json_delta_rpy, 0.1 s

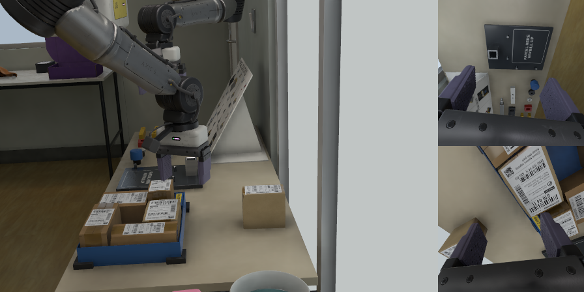R 258 -426 134, 0 0 -100, -92 40 0, 79. L 198 -139 268, 0 -3 -100, -99 15 0, 94. Base. Camera 319 -1421 496, 1 96 -29, 100 -3 -5

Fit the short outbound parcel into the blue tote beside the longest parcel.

{"right": {"position": {"x": 9.0, "y": 1.3, "z": 0.1}, "rotation": {"roll": 0.0, "pitch": 0.0, "yaw": -3.9}}}
